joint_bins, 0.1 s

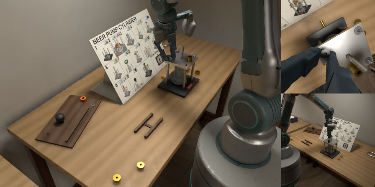R joints 15 14 116 -15 53 -148, 448 -165 164, -7 -19 -98, -60 -77 20, 16. Torso joints 125. Base. Camera -65 611 695, 52 -58 -62, -75 -66 0

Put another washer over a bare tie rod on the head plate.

128 128 129 128 127 128 39 128 128 128 128
